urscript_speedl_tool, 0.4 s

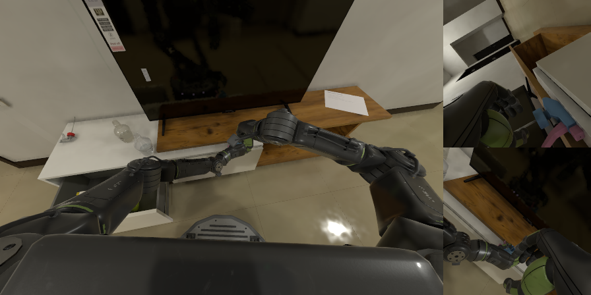R 82 449 321, 0 100 0, -31 0 95, 34, tips 15 22 125, 21 71 125, 4 71 125, -12 71 121, -27 74 109. L 92 649 487, 12 21 97, -99 0 12, 26, tips 15 -26 124, 21 -67 125, 4 -68 125, -13 -68 122, -27 -70 109. Base. Camera 1140, 0 82 57, 100 0 0

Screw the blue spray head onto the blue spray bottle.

speedl(in_tool([0.000, 0.000, 0.000, 0.00, 0.00, 0.00]), a=5) # right
rq_move(164) # right
set_thumb([0.000, 0.000, 0.000]) # right
set_index([0.000, 0.000, 0.000]) # right
set_middle([0.000, 0.000, 0.000]) # right
set_ring([0.000, 0.000, 0.000]) # right
set_little([0.000, 0.000, 0.000]) # right
speedl(in_tool([0.001, 0.001, 0.052, 0.00, 0.00, 0.00]), a=5) # left
rq_move(184) # left
set_thumb([0.000, 0.000, 0.000]) # left
set_index([0.000, 0.000, 0.000]) # left
set_middle([0.000, 0.000, 0.000]) # left
set_ring([0.000, 0.000, 0.000]) # left
set_little([0.000, 0.000, 0.000]) # left
set_base([0.000, 0.000, 0.000])
